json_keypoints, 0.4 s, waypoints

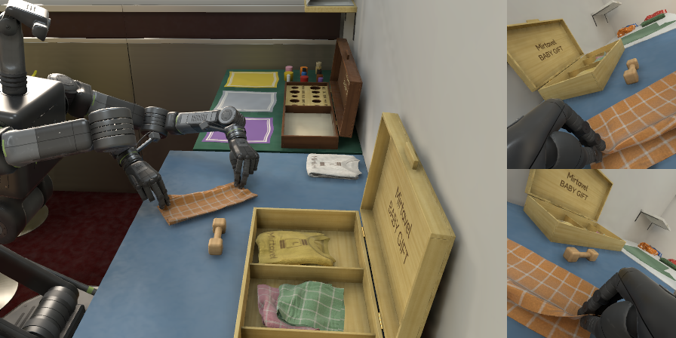R 435 -37 823, 39 -16 -91, 56 -75 37, 0, tips 16 43 124, 25 49 125, 6 45 125, -10 43 56, -22 42 51. L 635 95 823, -1 -43 -90, -50 78 -37, 0, tips 13 -40 126, 25 -47 125, 8 -52 127, -11 -43 55, -22 -42 51. Base. Camera 796 -1199 1561, -8 88 -47, 100 8 -1
{"right": {"points": [388.6, -17.6, 932.3, 429.6, -29.2, 819.7, 440.7, -44.2, 827.1], "thumb": [16.2, 42.7, 124.3], "index": [24.9, 48.8, 125.3], "middle": [5.8, 45.4, 124.8], "ring": [-10.0, 43.0, 55.8], "little": [-21.8, 41.7, 51.0]}, "left": {"points": [635.7, 146.7, 931.3, 629.5, 102.8, 819.4, 639.6, 87.2, 826.7], "thumb": [13.0, -39.5, 126.0], "index": [24.6, -47.2, 124.7], "middle": [7.5, -51.9, 127.4], "ring": [-10.6, -43.0, 55.3], "little": [-21.9, -42.3, 50.5]}, "base": [0.0, 0.0, 0.000]}

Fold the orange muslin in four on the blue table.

{"right": {"points": [389.0, -19.9, 934.7, 423.4, -20.8, 818.4, 442.8, -46.8, 829.4], "thumb": [15.4, 26.8, 124.3], "index": [25.0, 67.6, 126.2], "middle": [6.7, 71.5, 126.7], "ring": [-10.0, 42.0, 61.0], "little": [-21.8, 40.7, 55.0]}, "left": {"points": [637.1, 146.5, 933.7, 623.0, 113.9, 817.4, 642.8, 83.3, 830.0], "thumb": [14.8, -24.4, 126.0], "index": [25.2, -68.3, 126.7], "middle": [6.2, -66.9, 127.4], "ring": [-9.6, -41.0, 61.6], "little": [-20.8, -40.0, 56.8]}, "base": [0.0, 0.1, 0.000]}
